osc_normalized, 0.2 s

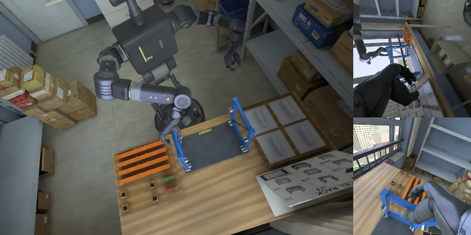R 555 -175 280, 32 -7 -94, -23 -97 -1, 34, tips 15 23 125, 24 71 126, 7 72 126, -10 41 64, -22 40 58. L 339 360 173, 77 0 -64, -1 100 0, 24, tips 15 -27 124, 24 -67 125, 6 -66 125, -10 -40 66, -21 -39 60. Base. Camera 886 -177 1069, -47 8 -88, 51 84 -19

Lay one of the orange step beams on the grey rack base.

[0.000, -0.001, 0.007, 0.000, 0.000, 0.000, 0.30, 0.000, 0.000, 0.000, 0.000, 0.000, 0.000, 0.000, 0.000, 0.000, 0.000, -0.001, 0.006, 0.000, 0.000, 0.000, 0.000, 0.000, 0.000, 0.000, 0.000, 0.000, 0.51, 0.000, 0.000, 0.000, 0.000, 0.000, 0.000, 0.000, 0.000, 0.000, 0.000, 0.000, 0.000, 0.000, 0.000, 0.000, 0.000, 0.000, 0.000]
